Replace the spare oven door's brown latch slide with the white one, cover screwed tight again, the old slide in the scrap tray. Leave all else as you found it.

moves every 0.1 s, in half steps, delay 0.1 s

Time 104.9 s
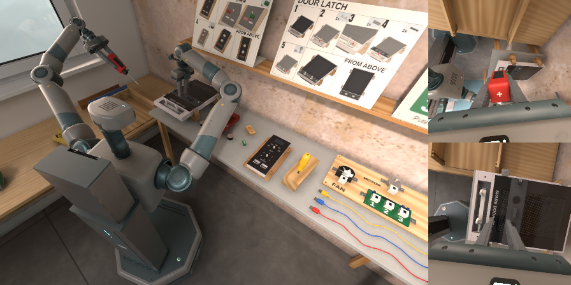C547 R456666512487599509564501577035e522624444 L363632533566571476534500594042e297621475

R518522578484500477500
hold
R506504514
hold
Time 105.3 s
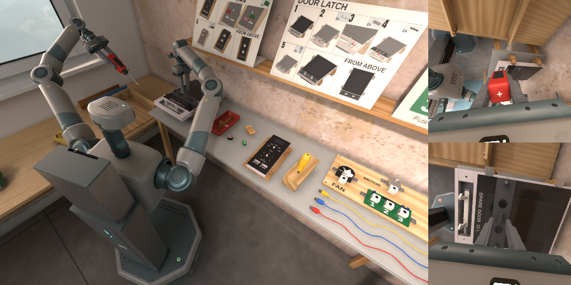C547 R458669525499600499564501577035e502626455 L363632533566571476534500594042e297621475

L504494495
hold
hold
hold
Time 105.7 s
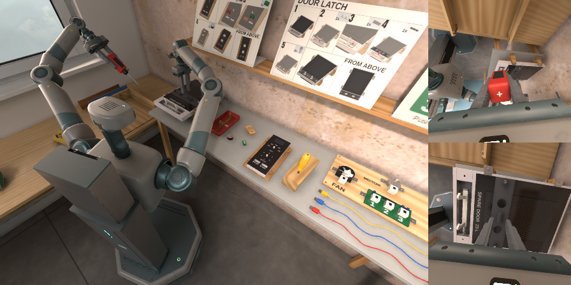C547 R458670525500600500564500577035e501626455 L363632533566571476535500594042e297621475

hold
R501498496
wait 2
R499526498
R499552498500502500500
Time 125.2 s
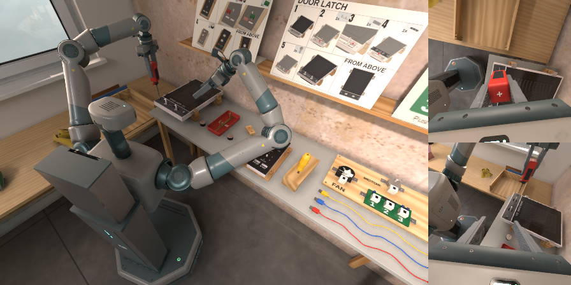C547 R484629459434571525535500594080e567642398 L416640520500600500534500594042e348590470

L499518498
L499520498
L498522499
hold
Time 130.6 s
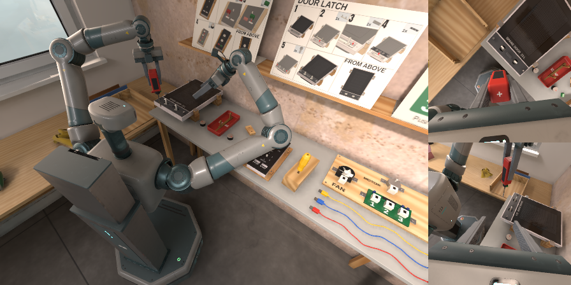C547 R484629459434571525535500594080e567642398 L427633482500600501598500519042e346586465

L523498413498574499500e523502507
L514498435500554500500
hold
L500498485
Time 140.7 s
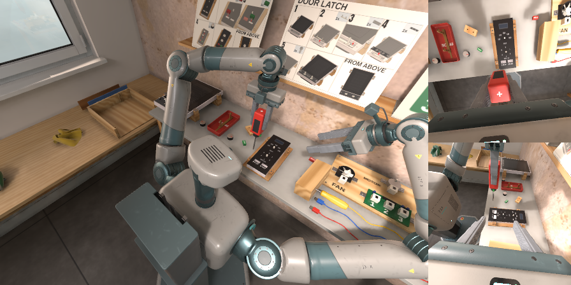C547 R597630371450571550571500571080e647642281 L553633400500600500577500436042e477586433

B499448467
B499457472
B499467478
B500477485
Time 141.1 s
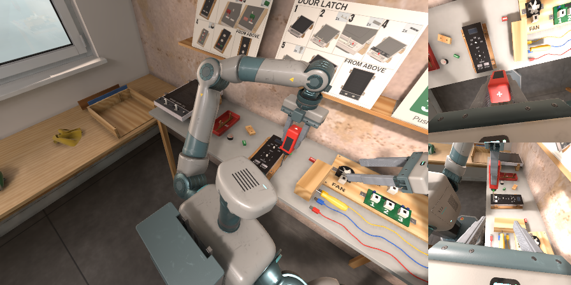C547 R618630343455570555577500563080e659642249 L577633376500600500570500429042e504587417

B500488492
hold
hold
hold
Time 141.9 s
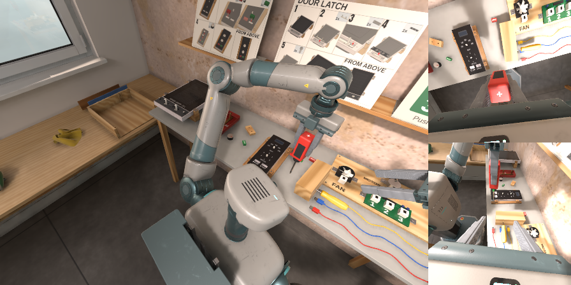C547 R623630335457571556579500561080e661642240 L582633370500600500568500426042e512586412

L498496508
L504490538
L512484574
L519480603e502526536
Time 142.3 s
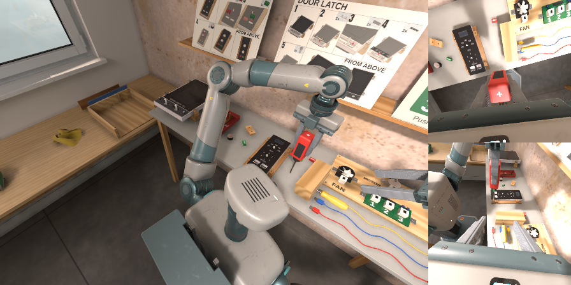C547 R623629335457571556579500561080e661642240 L583633371500600500568500426042e512587413

R498498501 L524482613e507526533
L542490603e525526524
L561504586e544528513
L582522565e566528502
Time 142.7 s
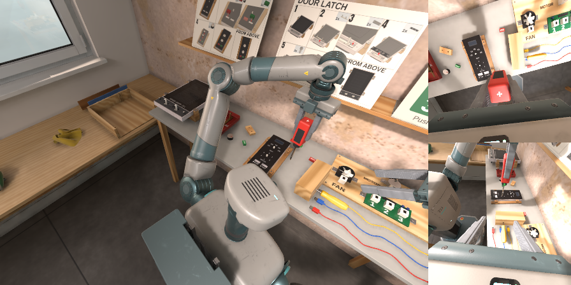C547 R623629336457571556579500561080e661642240 L587631388500600499568499426042e512591419

L594536543e579530493
L601546524e587532487
L599550509e588532483
L572538502e565524485
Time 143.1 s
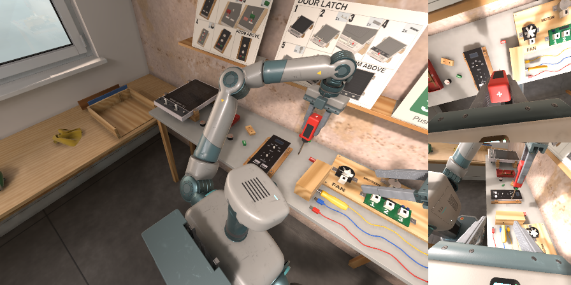C547 R623630335457571556579500561080e661642240 L601636397500600500568500427042e524596419

hold
hold
hold
hold
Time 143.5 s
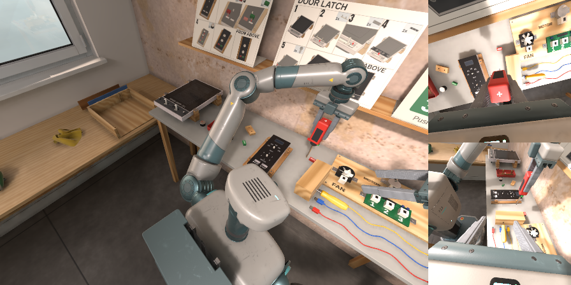C547 R623630335457571556579500561080e661642240 L611641398500600500568500427042e531598417

L498498499
hold
hold
L498498499
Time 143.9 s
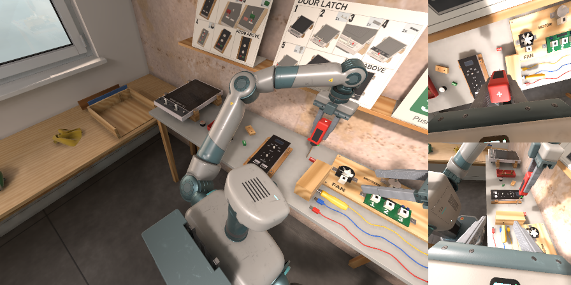C547 R623629335457571556579500561080e661642240 L611641398500600500568500426042e531598417

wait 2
R505536505508498502496 L461474520
R512574510516496502492 L424454541
R517604513522494504500 L391448561e406490544
R519612514524492505496 L377458567e389488546
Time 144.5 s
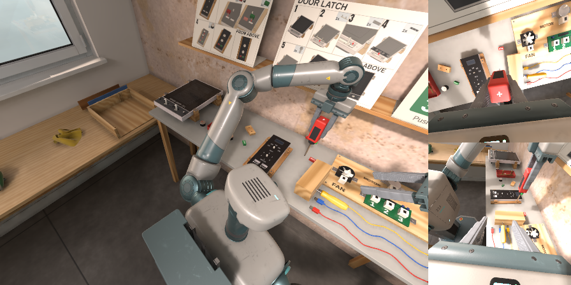C547 R624634336456568558579499562072e662647237 L607639400500600500568500426042e527598419

R518614516524492505500 L372476572e383496548
R521614514523492507496 L369486573e381506552
R521616514523492507500 L369494575e383518552
R521616514523492507496 L369496575e381520545
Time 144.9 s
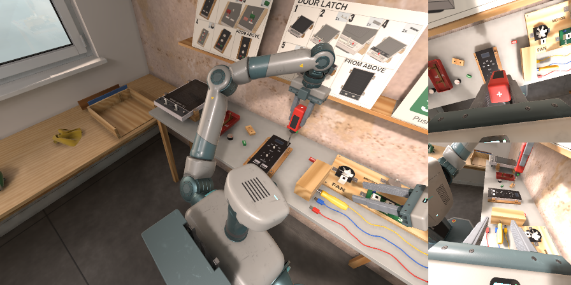C547 R628653339451559564576493565064e662664227 L587634411501600500568500426042e508597427

R521616514523492507500 L367496575e381524539
R520608512521492506500 L367496575499498502500e384530536
R512578508515494504500 L367496573e390538535
L369496575e394542530
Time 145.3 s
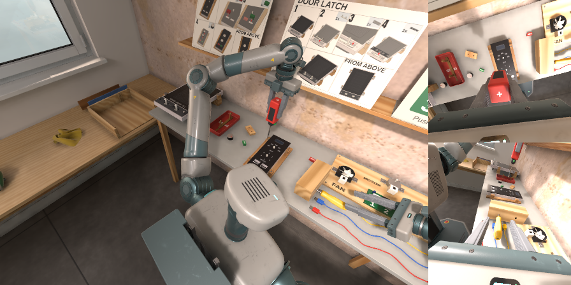C547 R631672341445548569573487567060e659677219 L565633423501600500568499427042e487600434

L369496575e391536519
L374496570e391524503
L409496549e421512494
L449496527e458504492
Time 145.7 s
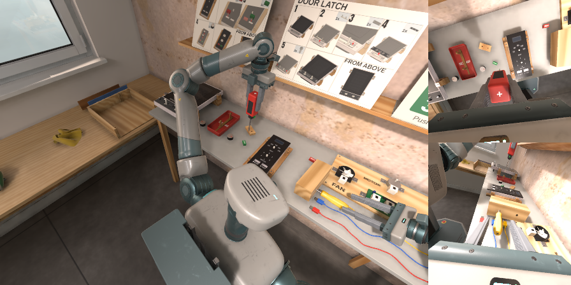C547 R632677342444544570572485567060e658681217 L544634435501600500568499427042e469606437

Le487500494
hold
hold
R498498499
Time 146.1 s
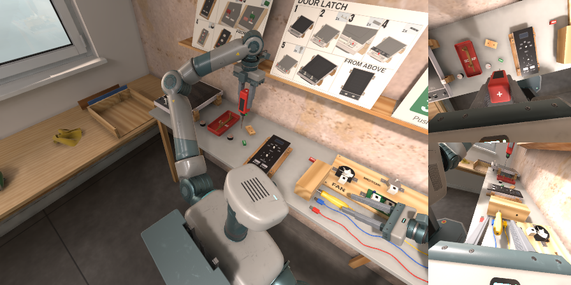C547 R632678342444545570572486567060e658681217 L538634439500600500568500427042e463607436

hold
hold
L499496498
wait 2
R492518506
R485538517
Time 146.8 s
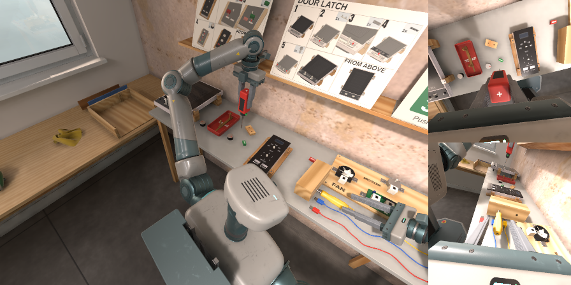C547 R632678342444545570572485567060e658681217 L538633439500600500568500427042e463607436

R478550525
R473548528
R473542530
R473532530
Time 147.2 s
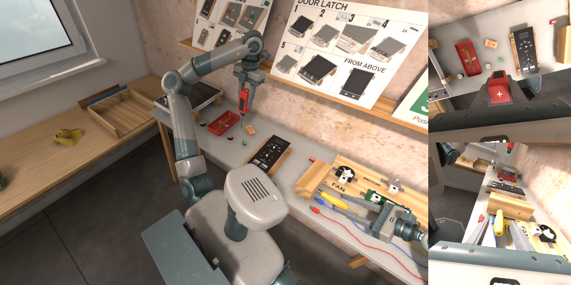C547 R629685346444545570572486567060e659684219 L538633439500600500568500427042e463607436

R475524528500502500500
R479516523e506504514
R485510515
hold
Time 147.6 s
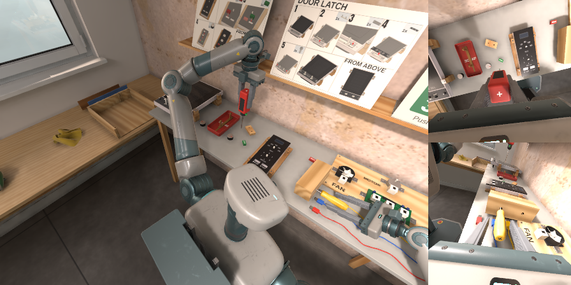C547 R625690351444545570573486567060e660686222 L538633439500600500568500427042e463607436

hold
hold
hold
R499498498500500500460
R499498498500500500460
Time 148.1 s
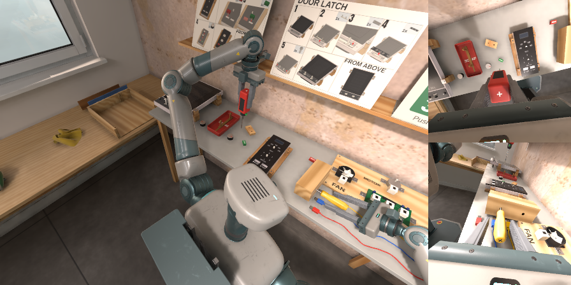C547 R625690351444545570573486567060e660685223 L538633439500600500568500427042e463607436

R499498498500500500460
R498498499502500501490
R498498499502500501490
R498498499500500500490
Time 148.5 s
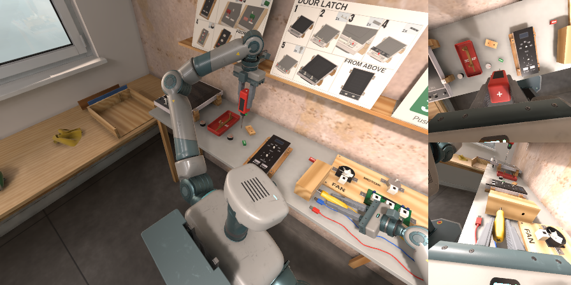C547 R625690351444544570573486567031e660685223 L538633439500600500568500427042e463607436

hold
hold
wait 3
R500488500492494492500
R497478503483490485500
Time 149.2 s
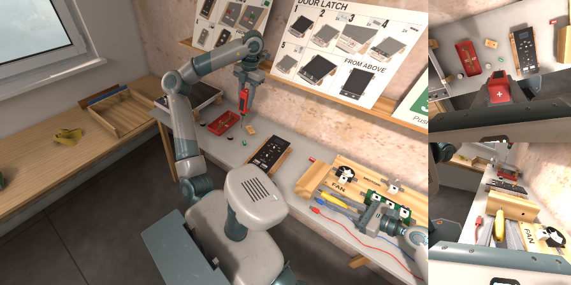C547 R625690351444545570573486567031e660685223 L538633439500600500568500427042e463607436

R492466506475490478500
R487458511472494475500
R482456514471496471500
R479454515471498471500
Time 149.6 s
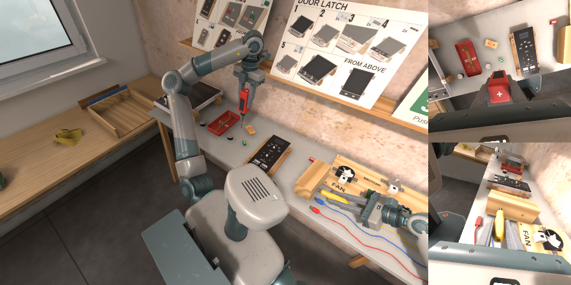C547 R625686352447558562569487571031e664679232 L538633439500600500568500427042e463607436

R479456517471498471500
R476458518470498473500
R476458520470498473500
R473460522472498473500e496408601
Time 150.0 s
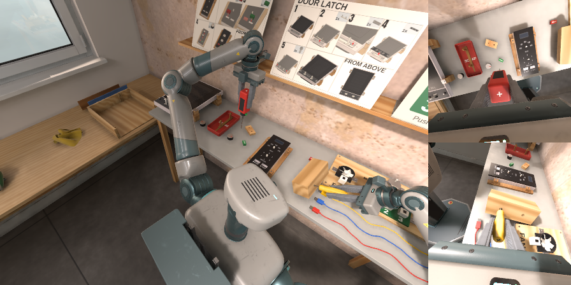C547 R622679355458576550566488574031e667665247 L538633439500600500568500427042e463607436

R473462523472498473500e488404601
R470466525472500473500e481408603
R468468526472500473500e474410607
R467470528471500471500
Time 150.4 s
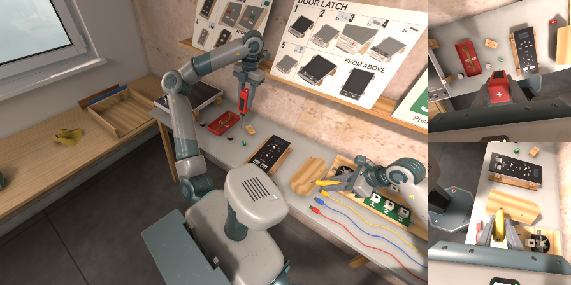C547 R618674359472589536564490576031e665649263 L538633439500600500568500427042e463607436

R467472528471498471500
R467476528471498471500
R467480530470500473500
R467482530470500473500
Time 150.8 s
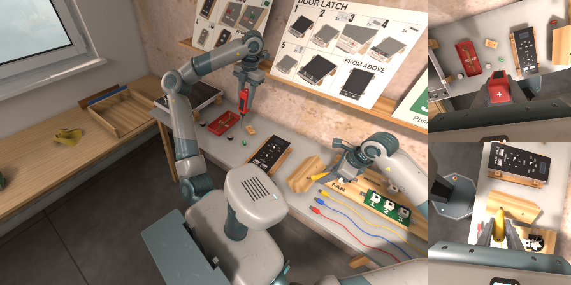C547 R612669364488597520563492578031e659634281 L538634439500600500568500427042e463607436

R467486530470500473500e428422600
R464488531471498471500e416414591
R465492530471498471500e408412584
R465494530472500473500e402418581
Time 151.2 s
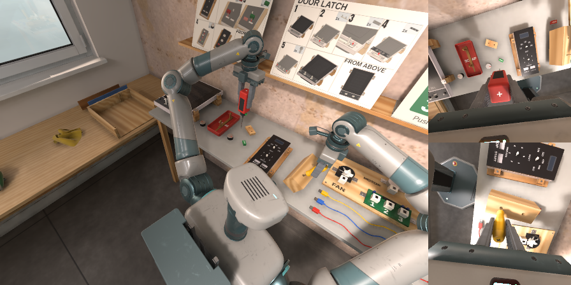C547 R607667370504600503562495579031e647621298 L538634439500600500568500427042e463607436

R470496527474500476500e405428571
R473500523477500479500e405438563
R475500522479500479500e410446555
R478500519482500482500e413454550
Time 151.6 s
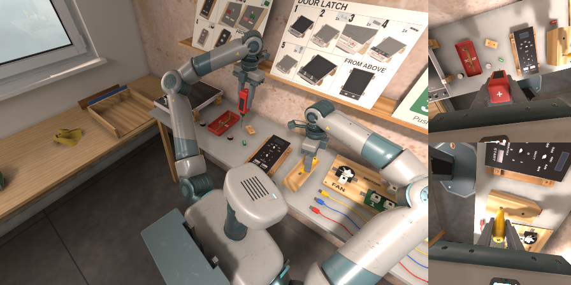C547 R602667375519597487561498579031e631608310 L538634439500600500568500427042e463607436

R484500512487500488500e438470536
hold
hold
hold
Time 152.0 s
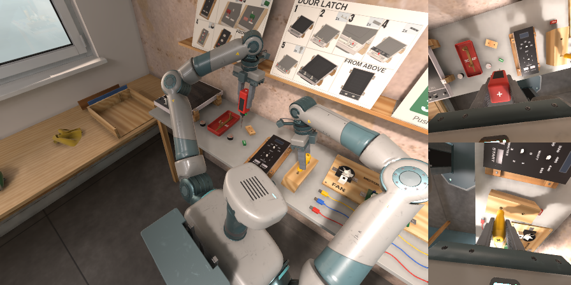C547 R599667378527594479561500579031e620602316 L538634439500600500568500427042e464607436

hold
hold
hold
hold
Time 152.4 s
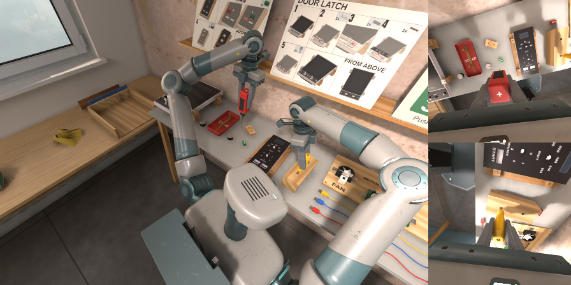C547 R599667378527594479561500579031e619602316 L538634439500600500568500427042e464607436

hold
R501498496
hold
hold
R499498496500500500531
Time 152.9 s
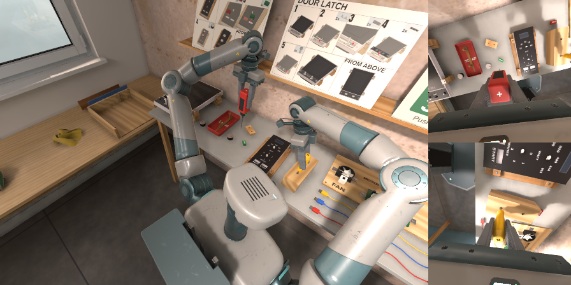C547 R599667378527594479561500579031e620602316 L538634439500600500568500427042e463607436

hold
hold
hold
hold
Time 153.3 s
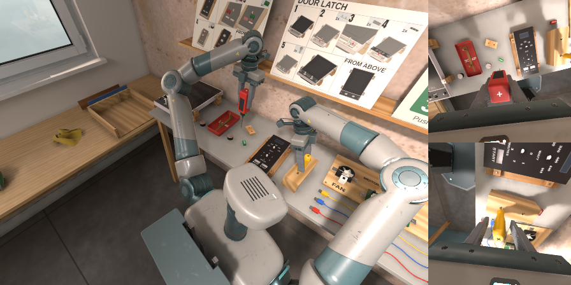C547 R599667378527594479561500579062e620602316 L538634439500600500568500427042e463607436

hold
R493456502e463466492
R490416506e431436480
R493392496503500503500e427424463
R504396480509500507500e449434444 L502494492
R526416453513500514500e501454417 L536496475
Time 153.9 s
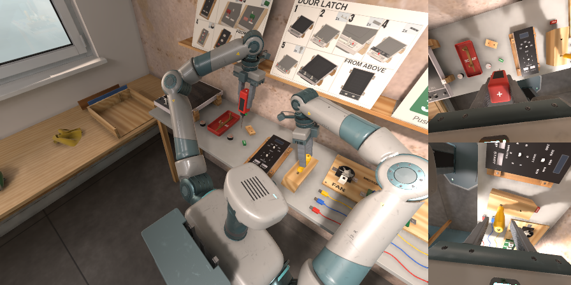C547 R598657379527594479561501579062e612594313 L538634439500600500568500427042e464607436

R546436432517502519500e545474392 L576496453
R562450414520504524500e577494374 L603496438
R568458405522504527500e588510365 L615496431
R568460401523504527500e589522361 L613496430
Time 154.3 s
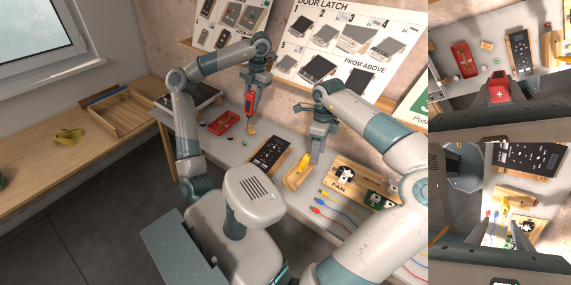C547 R604645370517598487562500579062e616588297 L547634434500600500568500427042e471602434

R565460402523502527500e585532362 L611498430
R565460402523502527500e578540364 L613498430
R569460401521504529500e570546368 L616498429
R570460399521504529500e561552374 L616498429
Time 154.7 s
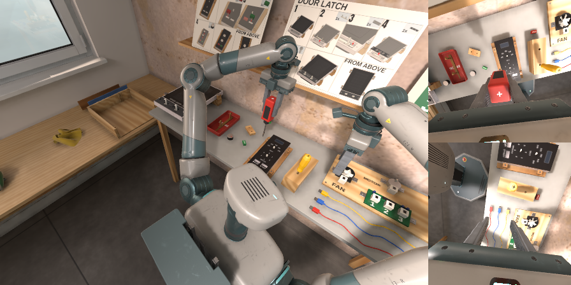C547 R615639355502600500563499578062e630592273 L566634423500600500568500427042e487596429

R569460401521504529500e553556380 L616498429
R568460401523502527500e547560386 L613498430
R563460408522502525500e537558398 L613500432
R546472432516502517500 L611508432
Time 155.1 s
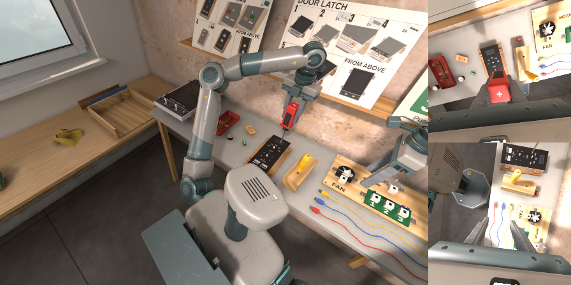C547 R627633339485598513565500576062e639601252 L585634412500600500568500427042e505592422

L608518433e606502449
R506492487 L604532434e603508452
L595540442e592514455
L566532458
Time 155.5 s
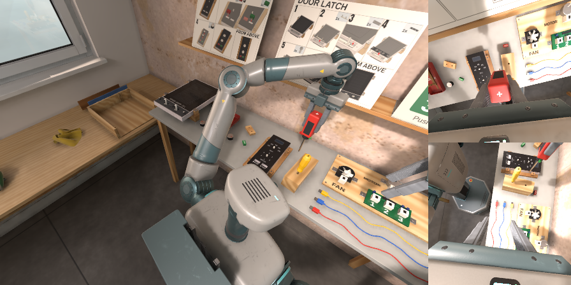C547 R633629330478595520565499576062e642606243 L604636401500600500568500427042e523592414

L536516477
hold
L499498498
R496498501
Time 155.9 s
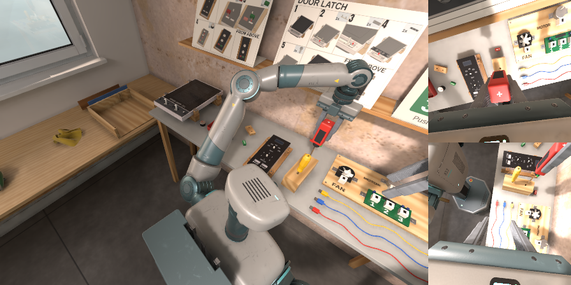C547 R633629330478596520565500576062e642606243 L613641396500600500568500427042e531593410

hold
hold
hold
R495498503 L496496501
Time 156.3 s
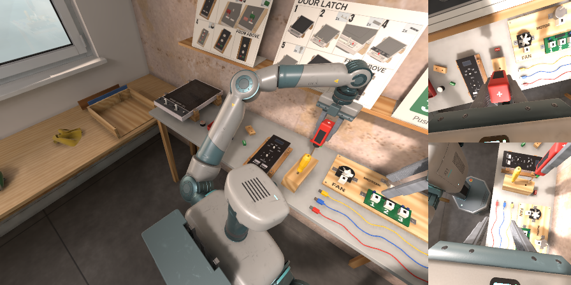C547 R633629330478596519565500576062e642606243 L613641396500600500568500427042e531593410

hold
hold
hold
hold
L494508498
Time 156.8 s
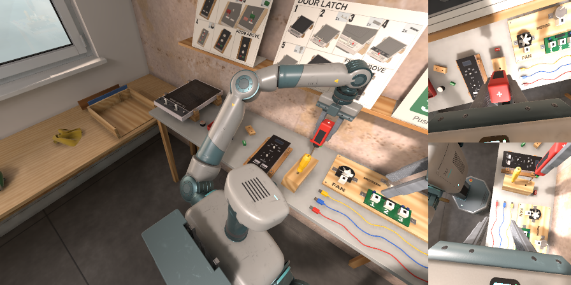C547 R633629330478596519565500576062e642606243 L613641396500600500568500427042e531593410

L495520496501502498500
L495530496
L495530496
L497530497
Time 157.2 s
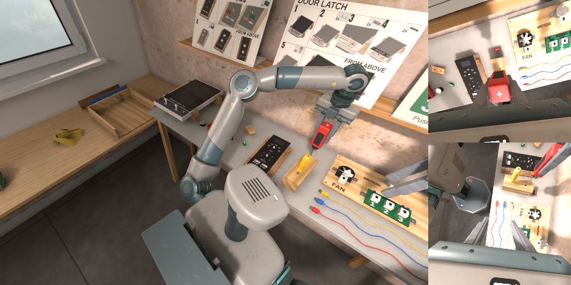C547 R633629330478596519565500576062e642606243 L612645395501600500568500427042e530594411

L496532499
L496542499e503512513
L496554501e501514517
L496564501e503516519
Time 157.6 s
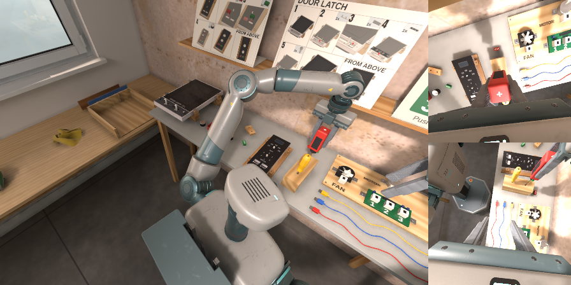C547 R633629330478596519565500576062e642606243 L612650395501600501568500426042e529595413

L499584502e509524526
L503594505e513530527
L503564505
L496514499
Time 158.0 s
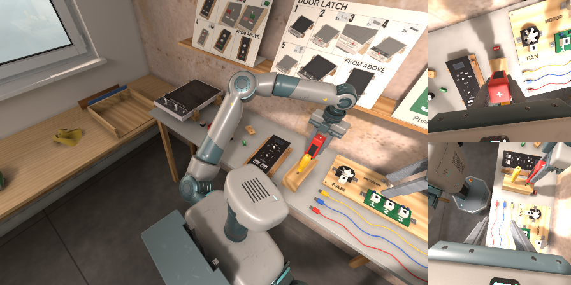C547 R634630331478596519565500576062e642606243 L613662395500600500568500426042e530598416

hold
R493496496500500500500
hold
hold
